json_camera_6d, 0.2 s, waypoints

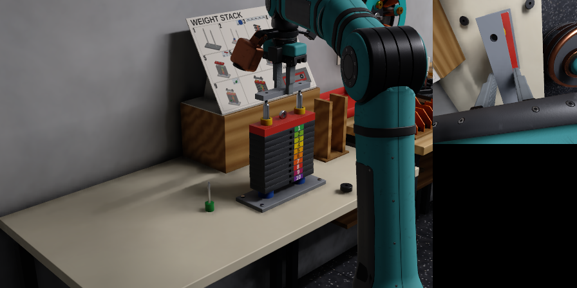R 175 -146 1561, 2 94 35, 67 25 -70, 29. Camera 719, -3 -94 -35
{"arm": {"position": [0.175, -0.146, 1.561], "rotation": [0.746, -0.252, 0.616, 0.665, 0.250, -0.703], "gripper": 0.029}}

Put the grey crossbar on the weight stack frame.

{"arm": {"position": [0.175, -0.140, 1.563], "rotation": [0.746, -0.252, 0.616, 0.665, 0.250, -0.703], "gripper": 0.000}}
